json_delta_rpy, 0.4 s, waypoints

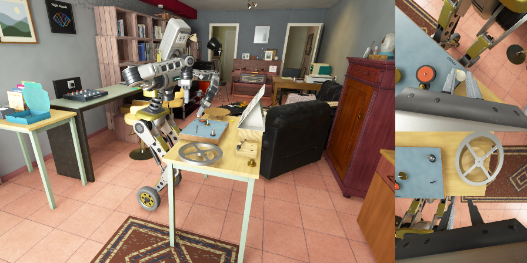R 321 -271 298, 0 0 -100, 33 -94 0, 31. L 219 147 89, -41 -29 -87, -57 82 0, 23. Base. Camera 837 -1321 581, -36 85 -37, 92 40 2

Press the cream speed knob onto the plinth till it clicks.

{"right": {"position": {"x": 1.0, "y": -0.6, "z": 0.2}}, "left": {"position": {"x": -4.1, "y": -10.5, "z": -8.0}, "rotation": {"roll": 0.7, "pitch": 0.0, "yaw": 0.0}, "grip": 0.10}, "base": {"forward": 0.1, "left": 0.0, "turn_left": 0.0}}
